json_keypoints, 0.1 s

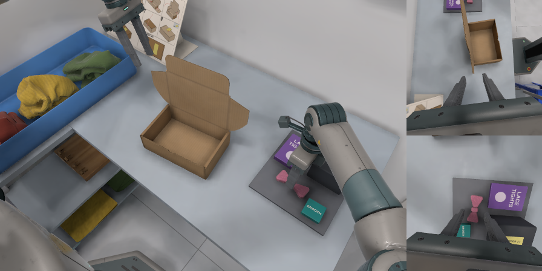R 634 -356 71, -1 0 -100, 98 -18 -1, 60. L 661 208 252, 0 -31 -95, -100 -3 1, 50. Base. Camera 157 -362 828, 49 34 -81, 54 -84 -3
{"right": {"points": [634.6, -356.6, 190.6, 594.5, -349.1, 70.9, 673.0, -363.8, 70.3]}, "left": {"points": [661.2, 244.5, 366.1, 625.8, 206.6, 252.3, 696.0, 209.0, 251.4]}, "base": [0.0, 0.0, 0.000]}

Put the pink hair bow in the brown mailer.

{"right": {"points": [633.9, -357.2, 176.3, 594.2, -349.9, 56.5, 672.7, -364.4, 56.2]}, "left": {"points": [661.2, 244.9, 365.9, 625.8, 206.9, 252.2, 696.0, 209.2, 251.2]}}
